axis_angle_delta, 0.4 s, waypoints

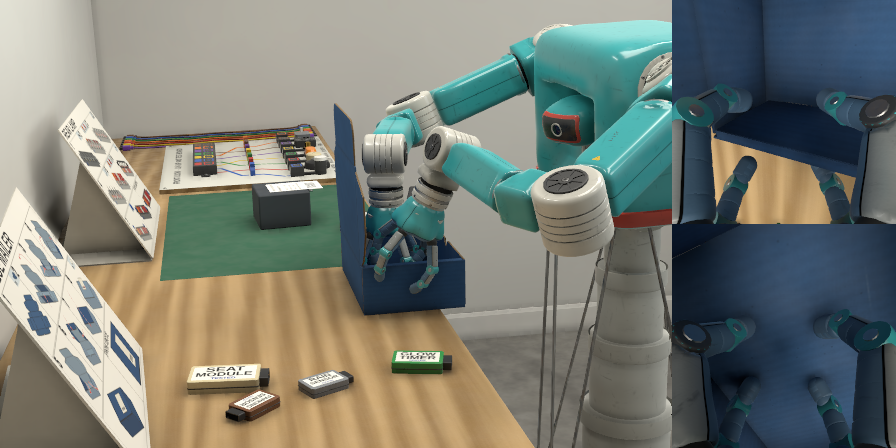R 444 11 815, 0 1 -100, -42 91 1, 60, tips 0 -36 123, 37 0 123, 0 37 123, -36 0 123. L 456 164 867, 41 -13 -90, -67 -71 -20, 68, tips 0 40 123, 39 0 123, 0 -41 123, -41 0 123. Base. Camera 713 1724 1372, -10 -96 -26, -99 12 -4

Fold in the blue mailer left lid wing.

right position: -0.2 0.0 -1.0; rotation: -0.29 0.95 0.10 0.6; gripper: 6.0; thumb: 0.0 0.0 0.0; index: 0.1 0.0 0.1; middle: 0.0 -0.1 0.0; ring: -0.1 0.0 0.1
left position: -0.8 2.1 5.0; rotation: -0.84 0.54 0.11 26.0; gripper: 6.7; thumb: 0.0 -0.1 0.0; index: 0.0 0.0 0.0; middle: 0.0 0.1 0.0; ring: 0.0 0.0 0.0
base: 0.0 0.0 0.0
